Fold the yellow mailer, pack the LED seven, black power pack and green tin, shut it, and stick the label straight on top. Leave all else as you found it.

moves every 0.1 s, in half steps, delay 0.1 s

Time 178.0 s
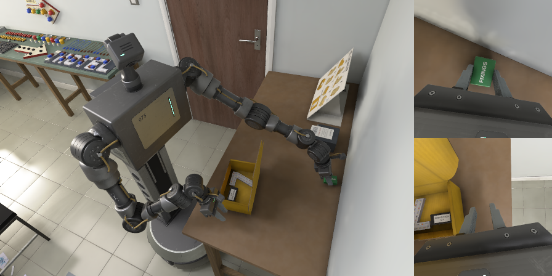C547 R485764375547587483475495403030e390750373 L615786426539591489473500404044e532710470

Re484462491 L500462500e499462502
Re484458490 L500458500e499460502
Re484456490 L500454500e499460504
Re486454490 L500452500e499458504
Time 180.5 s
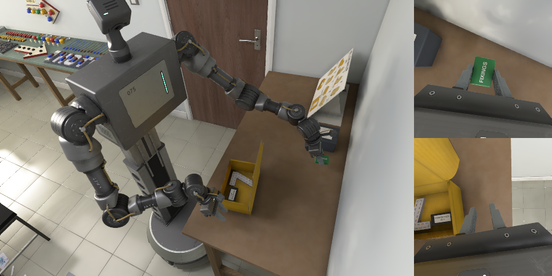C547 R485763376547587483475495403030e384720366 L600762442540591488472500404044e518702494

L427500580497502489500
L424496581497502487500
L426494584495502486500
L424494583495502486500
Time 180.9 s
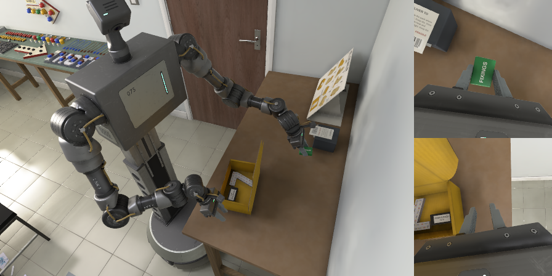C547 R485764375547587483475495403030e384720366 L587762455547587486470500404044e507709509

L426494582495502486500
L425492579496502484500
L425492579496502484500e421480618
L428492576495500486500e426470608
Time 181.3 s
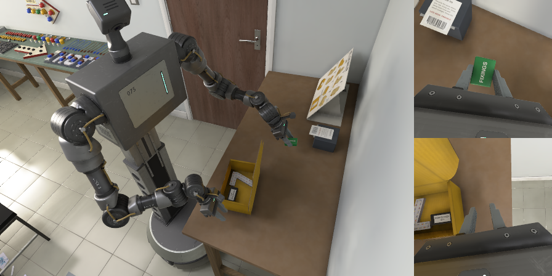C547 R485764375547587483475495403030e384720366 L571761473556581482469500405044e486710536

L451496553498500491500
L477498525499500496500
hold
hold
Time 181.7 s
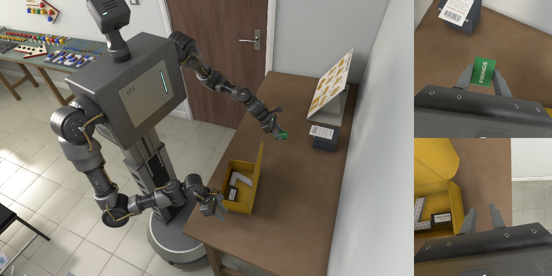C547 R485763375547587483475495403030e384720366 L565760480559579481469500405044e479707546

hold
hold
R498498501 L500500500
R496498499 L501500496 B500500501
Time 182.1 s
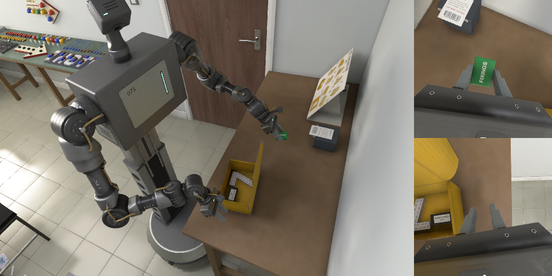C547 R485763375547587483475495403030e384720366 L565760480559579481469500405044e480707545

R497500497 L502500494 B500500503
R497500495500502500500 L500500492500502500500 B500500506
R497500495 L500500492 B500500508
R493500494500502500500 L501500490500502500500 B500500511
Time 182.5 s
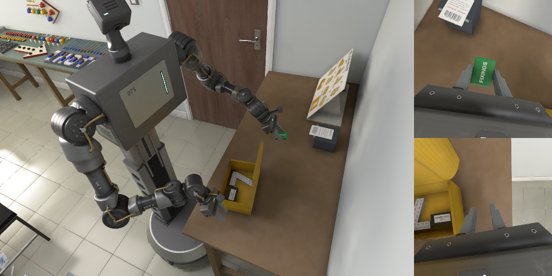C547 R485764376547587484475495403030e384720365 L565760480559579481469500405044e479707545

R492500492500502500500 L502500484500504500500 B500500513
R489500489500504500500 L504500478 B500500515
R485500486500506500500 L506498470500506500500 B500500516
R482500483500506500500 L505498464500506500500 B500500518
